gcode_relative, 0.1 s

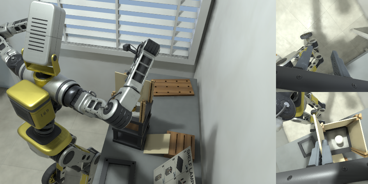R 221 -343 523, -10 41 -91, 97 24 0, 3. L 299 300 355, -1 0 -100, 86 -50 -1, 46. Base. Camera -444 -797 1245, 61 36 -70, 55 -83 5

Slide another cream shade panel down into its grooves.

T1 G91 G1 X0.0 Y0.1 Z-10.6 A0.0 B0.0 C0.0 S6.2
